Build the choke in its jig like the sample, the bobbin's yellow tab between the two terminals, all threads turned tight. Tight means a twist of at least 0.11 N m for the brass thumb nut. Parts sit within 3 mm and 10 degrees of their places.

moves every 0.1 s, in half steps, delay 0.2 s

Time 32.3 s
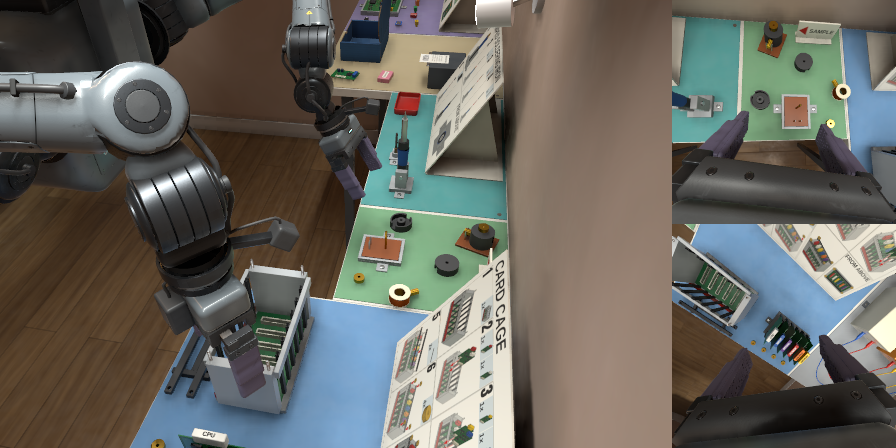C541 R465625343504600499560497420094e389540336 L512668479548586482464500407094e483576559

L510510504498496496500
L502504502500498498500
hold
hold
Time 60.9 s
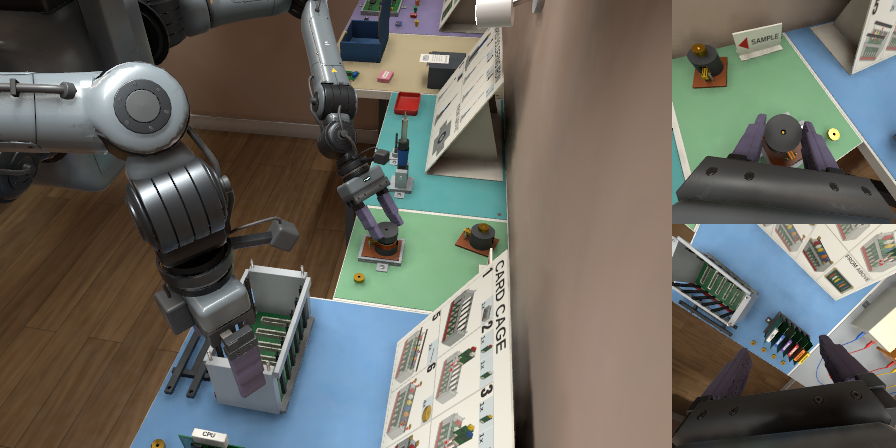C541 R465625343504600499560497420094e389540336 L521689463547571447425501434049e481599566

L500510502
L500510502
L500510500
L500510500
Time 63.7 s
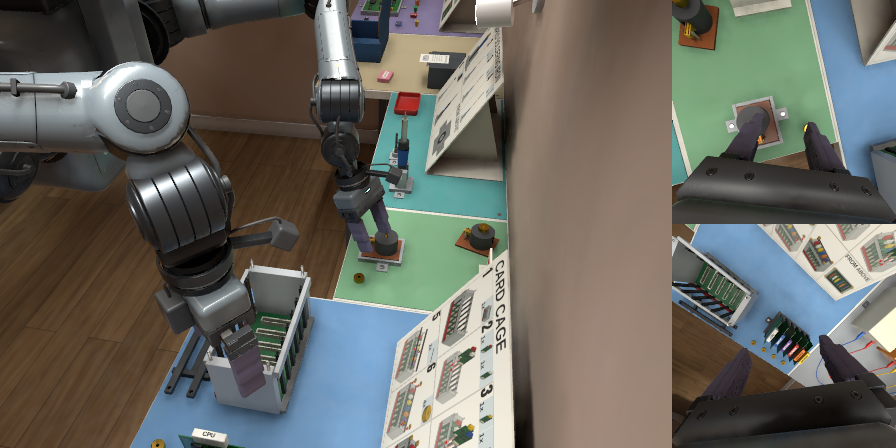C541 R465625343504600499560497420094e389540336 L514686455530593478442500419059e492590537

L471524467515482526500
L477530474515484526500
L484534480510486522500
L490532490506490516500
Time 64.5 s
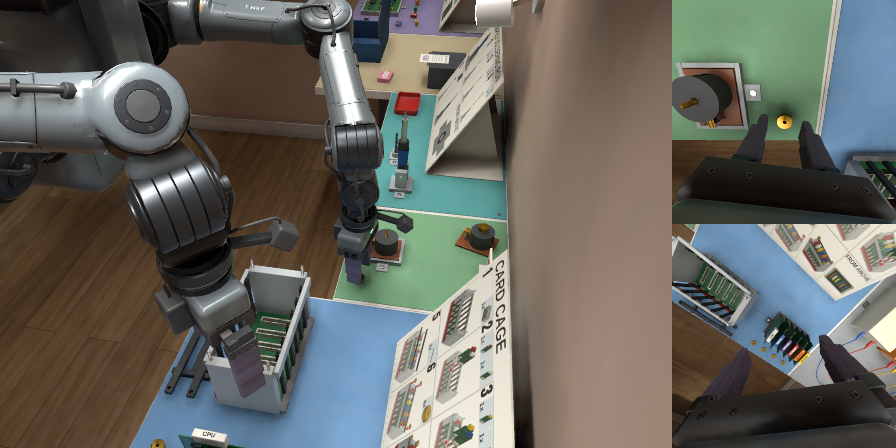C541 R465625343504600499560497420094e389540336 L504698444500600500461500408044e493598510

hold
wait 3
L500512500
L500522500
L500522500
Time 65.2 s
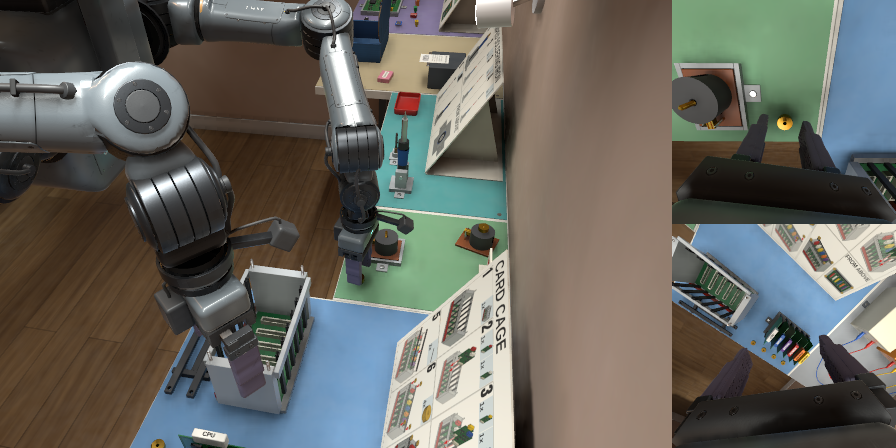C541 R465625343504600499560497420094e389540336 L505699444500600500461500408044e493598510

L502516500
hold
hold
L498500500500500500473
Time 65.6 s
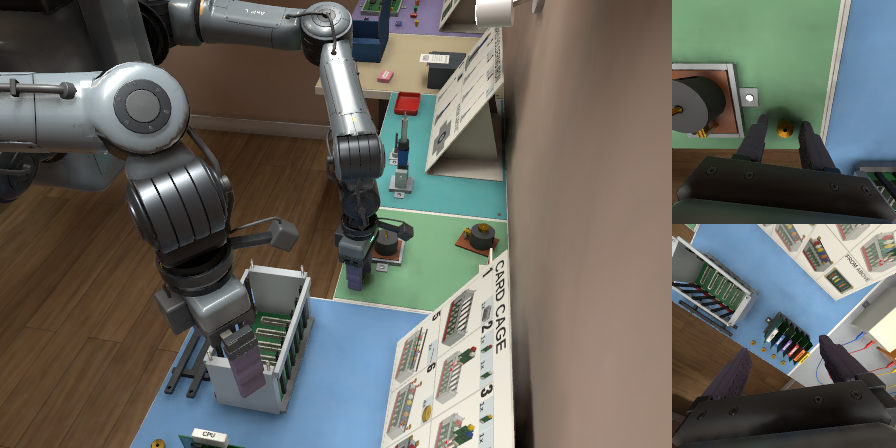C541 R465625343504600499560497420094e389540336 L505703444500600500461500408044e492601509

hold
L500500500
hold
hold
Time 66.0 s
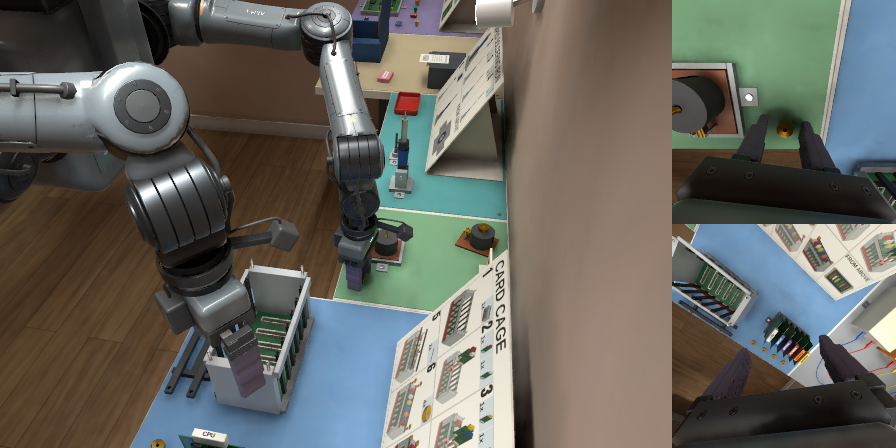C541 R465625343504600499560497420094e389540336 L505703444500600500461500408044e492601509

hold
hold
hold
L502480502500494500500
L504460506500486500500
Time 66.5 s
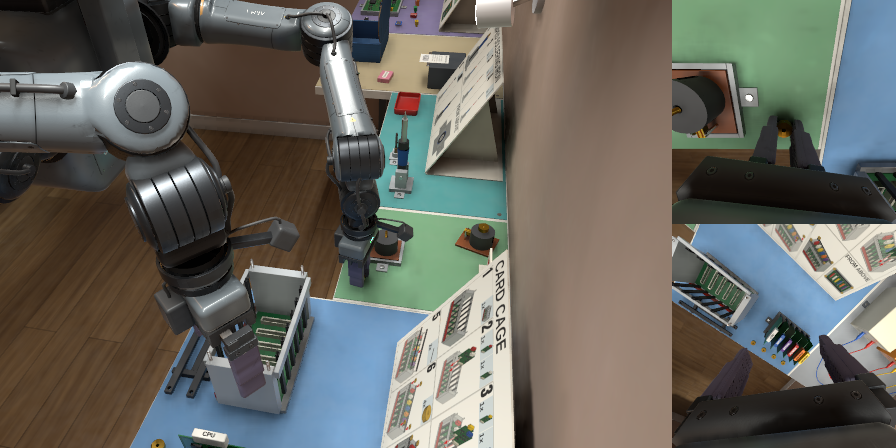C541 R465625343504600499560497420094e389540336 L505703444500600500461500408021e492601509

L516450520500478500500
L525450534500470500500e505464536
Re500504500 L533456545500466500500e503456536
L537464549500466500500e501462538
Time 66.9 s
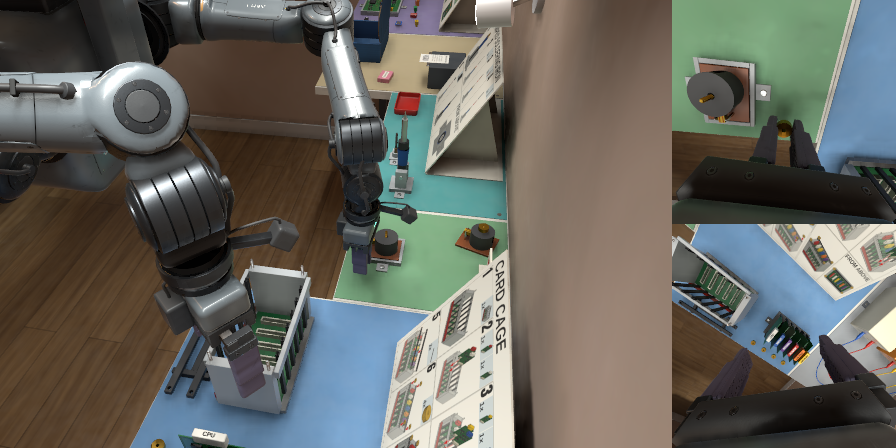C541 R465625343504600499560497420094e389540336 L507695447500600500474500404021e493598512

L537470549500468500500e501474542
L535476549502468500500
L531482543500472500500
L527488533500476500500e499490526
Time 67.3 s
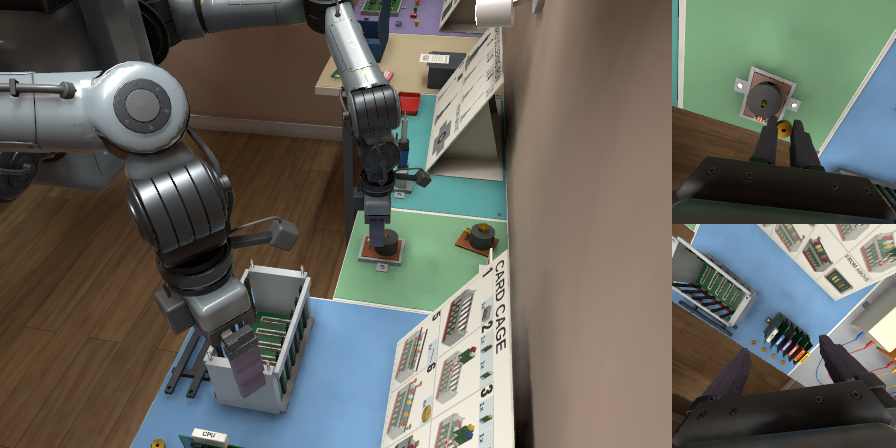C541 R465624343504600499560497420094e389540335 L515687458500600500499500400021e493590521

L516498522500484500500e498488510
L508508510500490500500e498488500
L502508504
hold
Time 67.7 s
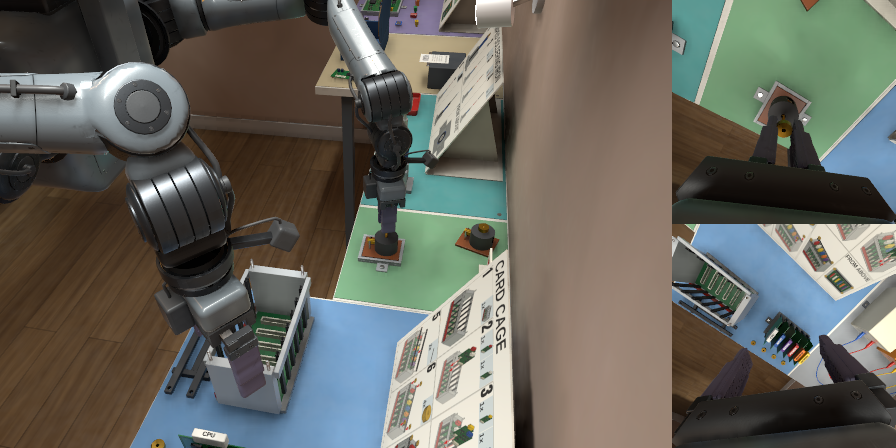C541 R465625343504600499560497420094e389541335 L520685465500600500515500401021e493587527

hold
hold
hold
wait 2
L500502500
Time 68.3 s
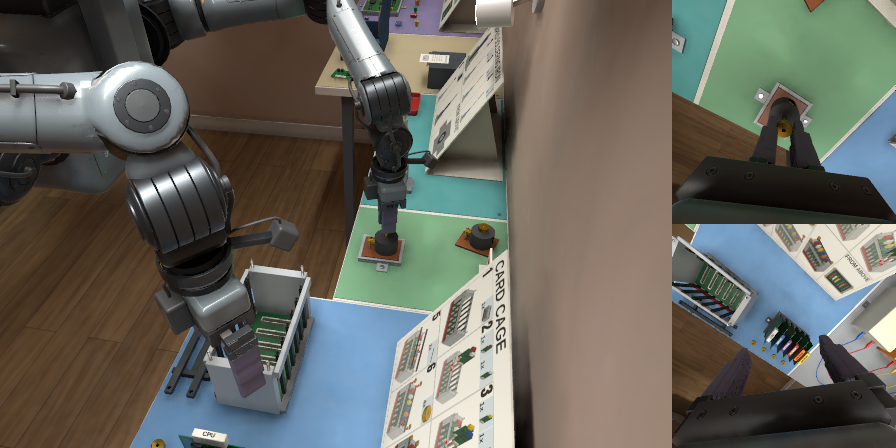C541 R465625343504600499560497420094e389541336 L520686465500600500516500401021e493587527

L500504498
L500506498
L500508500
L500508502
L500508500
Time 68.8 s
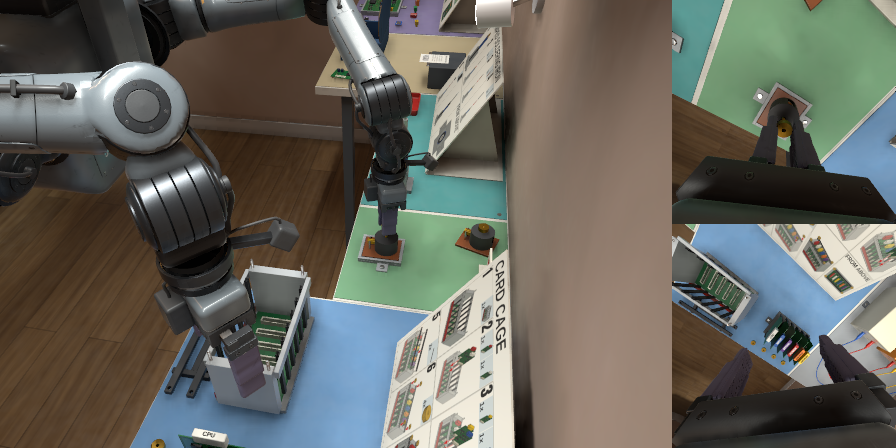C541 R465625343504600499560497420094e389541336 L520687465500600500516500401021e493587526

L500508500
L500508500
L500506500
L500506500
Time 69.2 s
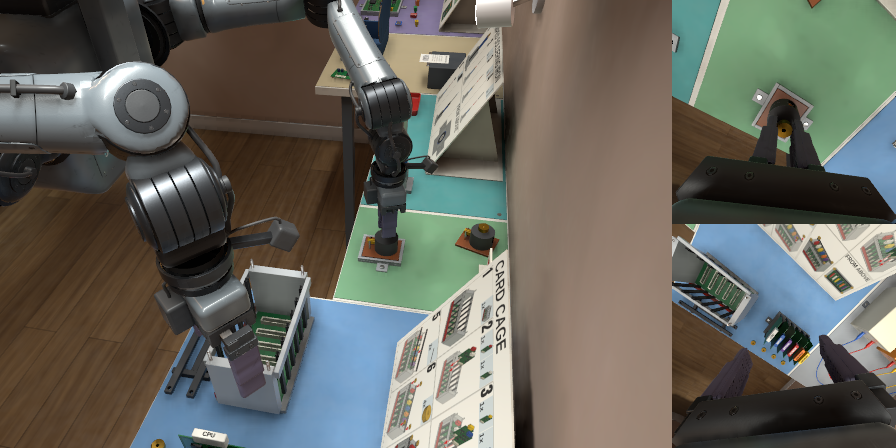C541 R465625343504600499560497420094e389541336 L520689465500600500516500401021e493588526

L500506500
L500508500
hold
L500502500
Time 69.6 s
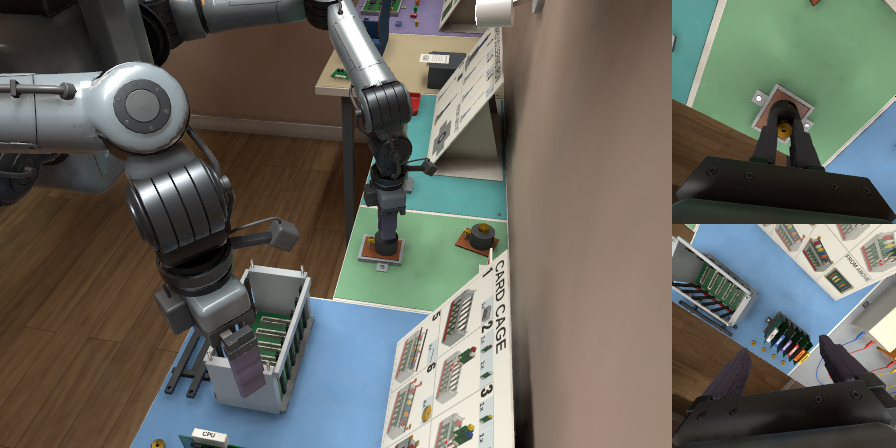C541 R465625343504600499560497420094e389541336 L520690465500600500516500401021e493589526

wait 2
L500480500
L500462500
L502470500
L502492500
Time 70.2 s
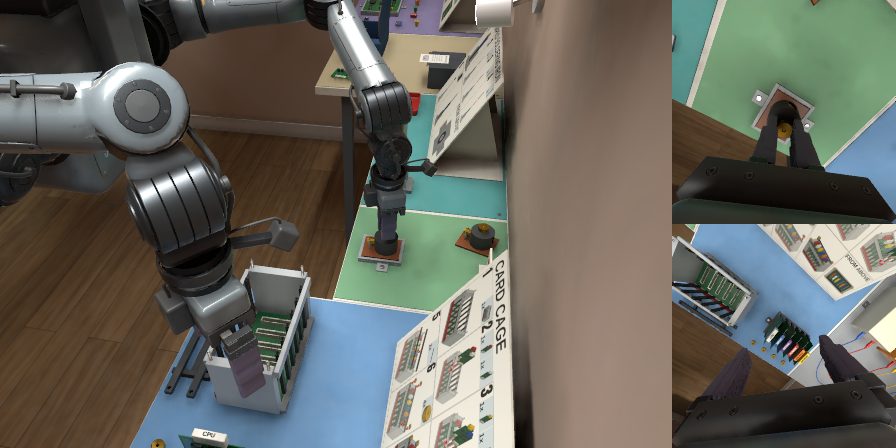C541 R465625343504600499560497420094e389541336 L519690465500600500516500401021e493589526

L500500500
hold
hold
hold
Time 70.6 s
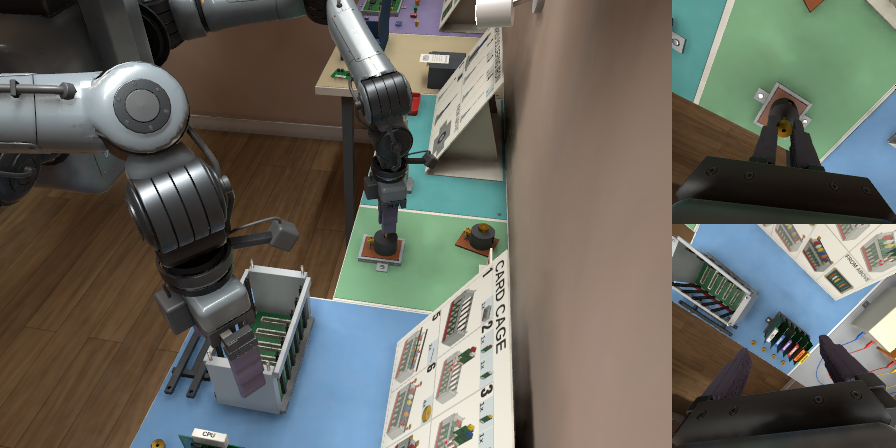C541 R465625343504600499560497420094e389541336 L520686465500600500516500401021e493587527

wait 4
L500504500
L500506500
L500508500
L500508500
L500508500
L500508500
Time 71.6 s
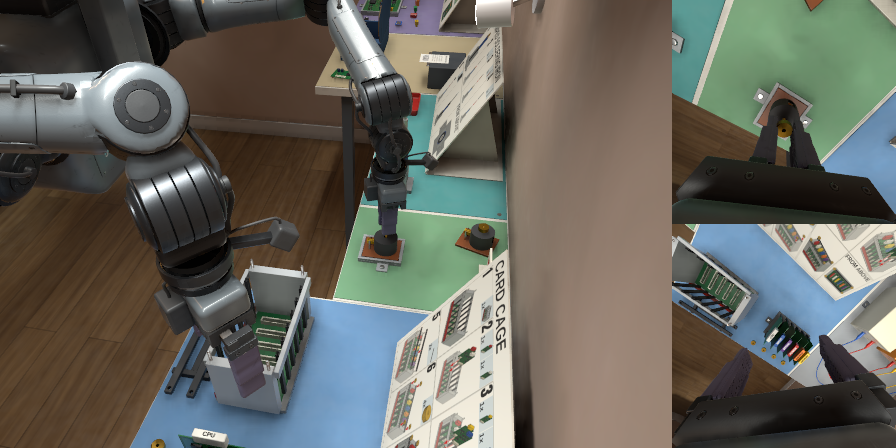C541 R465625343504600499560497420094e389541336 L520687465500600500516500401021e493588526

L500508500
L500508500
L500508500
L500508500
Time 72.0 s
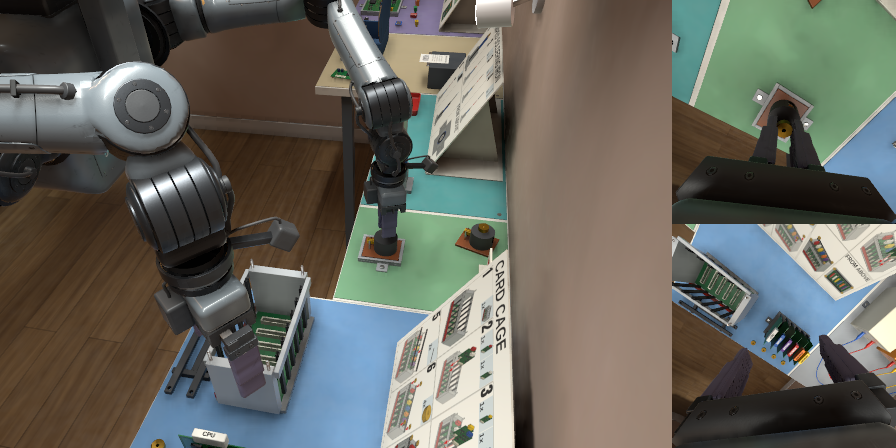C541 R465625343504600499560497420094e389541336 L520689465500600500516500401021e493589526

L500508500
L500506500
hold
hold
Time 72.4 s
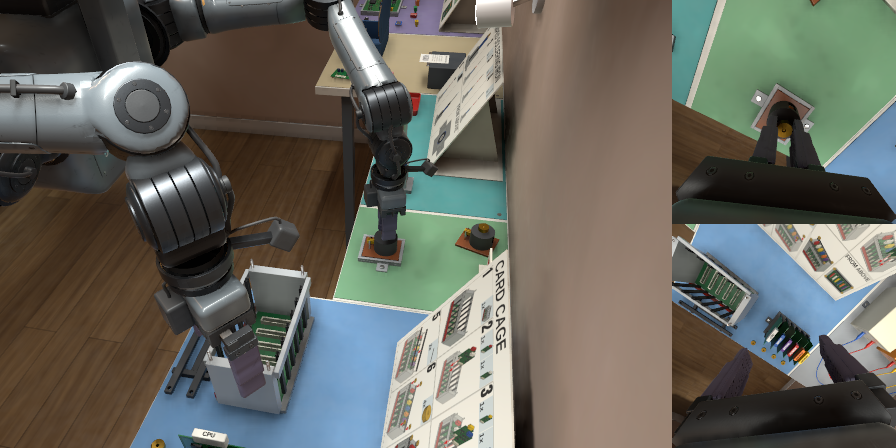C541 R465625343504600499560497420094e389541336 L520691465500600500516500401021e493590526

L500502500500544500500
L500502500500588500500
L500502500500604500500e498468484
L500502500500608500500
L500502500500610500500
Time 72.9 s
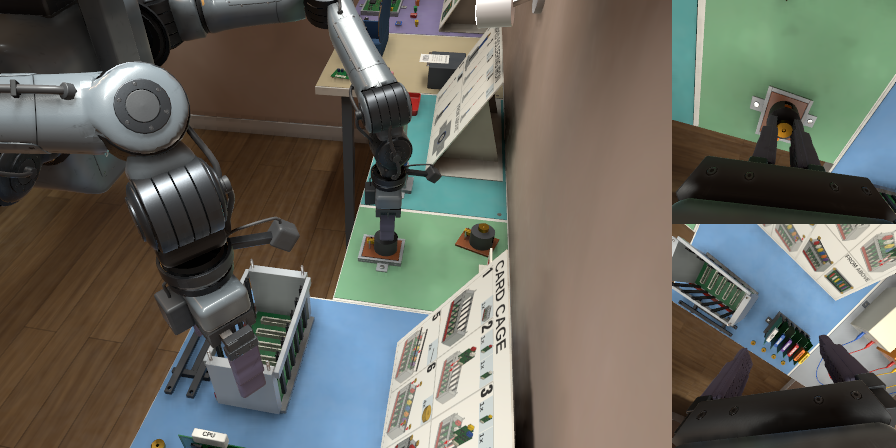C541 R465625343504600499560497420094e389541336 L520691465500600500484500401021e493588525

L500502500500608500500
L500502500500608500500e500492492
L500502500500608500500e502504498
L500502500500608500500
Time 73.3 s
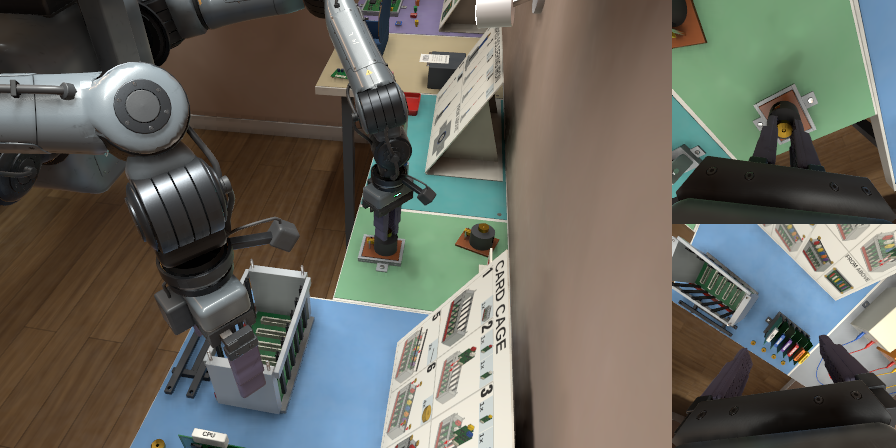C541 R465625343504600499560497420094e389541336 L520691465500600500417500445021e492581522

L500502500500608500500e500502498
L500502502500608500500e500504500
L500502502500608500500e500502500
L500502502500608500500
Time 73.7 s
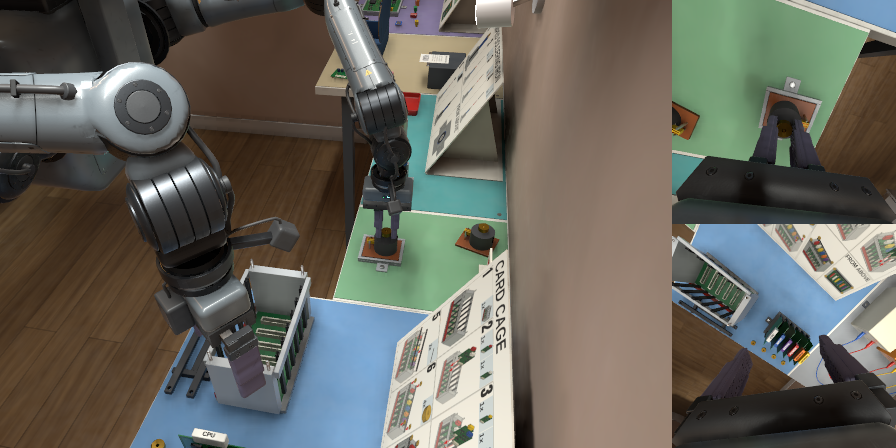C541 R465625343504600499560497420094e389540335 L520691465500600500403500524021e492581521

L500502502500600500510
L502502502500562500508
hold
hold
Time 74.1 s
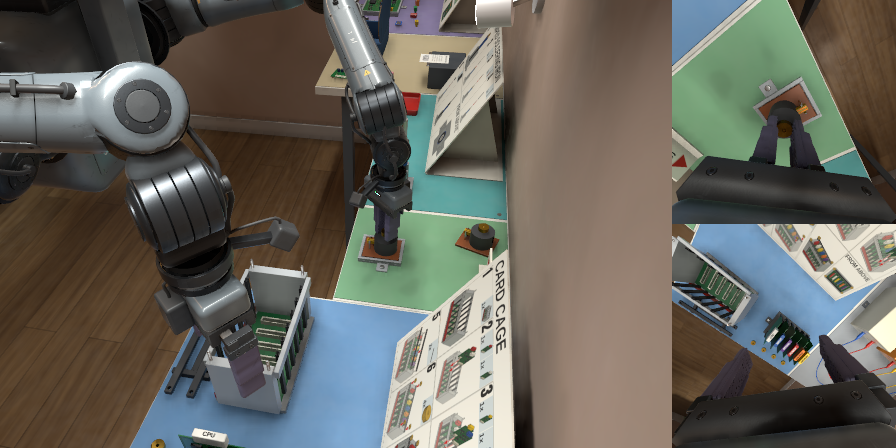C541 R465625343504600499560497420094e389541335 L519691465500600500450500586021e492579520

hold
hold
hold
hold
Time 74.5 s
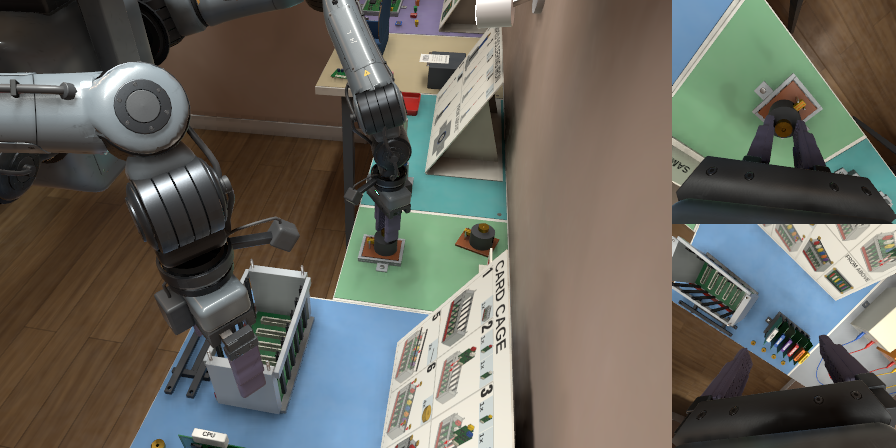C541 R465625343504600499560497420094e389541335 L520691465500600500458500591029e492578520

L500500498500456500500
L498500498500410500500
L500500500500396500500
L500500502502394500500
L500500500500394500500
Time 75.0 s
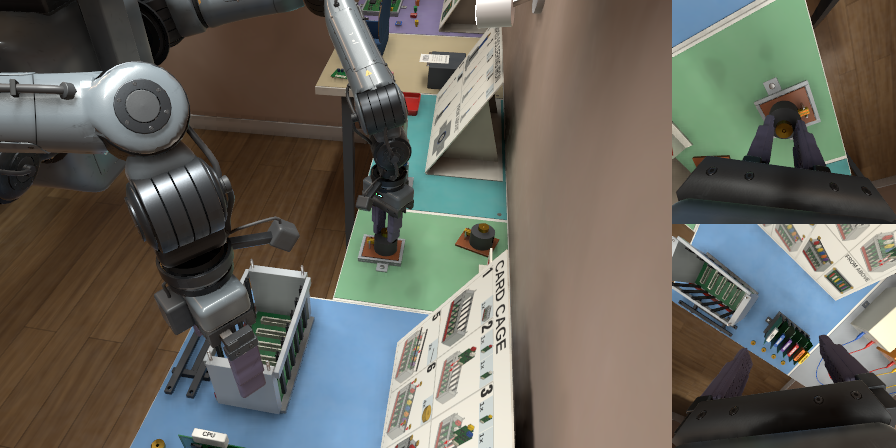C541 R465625343504600499560497420094e389541335 L519691465500600500423500564029e492581521

L500500500500394498500
L500500500500394500500
L500500500500394500500
L500500500500396500500
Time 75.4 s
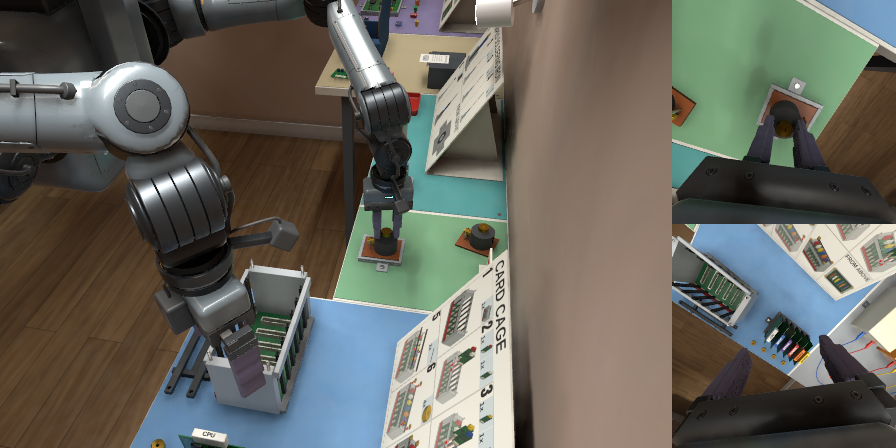C541 R465625343504600499560497420094e389541335 L520691465500600500400500499029e493587525

Re500502500 L500500500500396500500e500520506
L500500500500394500500
Re500500500 L500500500500394500500e500502500
Re498498500 L500500500502394500500e500496496
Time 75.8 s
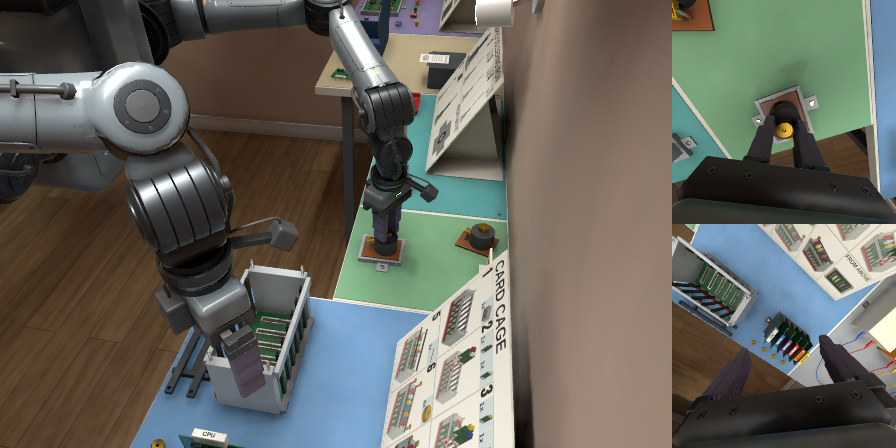C541 R465625343504600499560497420094e389541335 L520691465500600500431500427029e493593527

L500500500502394500500e502498496
L500502500500394500500e500500500
L500500500500394498500e500496500
Re500502500 L500498500500394498500e500500500
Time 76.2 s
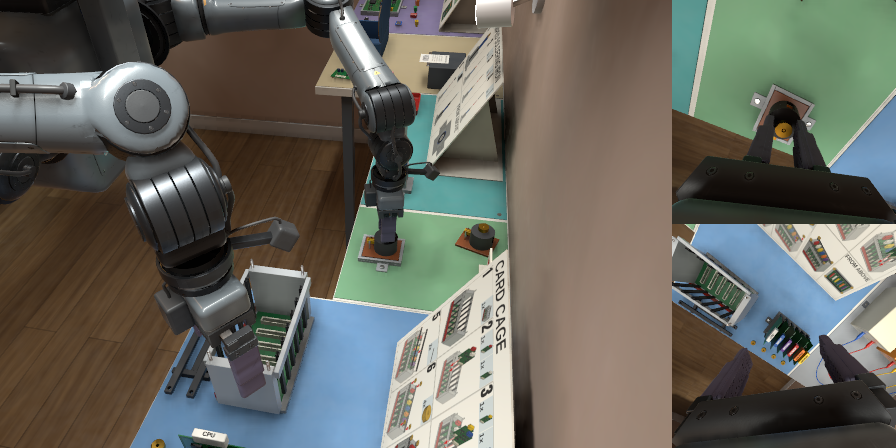C541 R465625343504600499560497420094e389541336 L520691465500600500515500401029e493594527

L498500500500394500500e500498500
L500500500500394500500e500498498
L500500500500396500500e502498500
Re500498500 L500500500500394500500e500502502
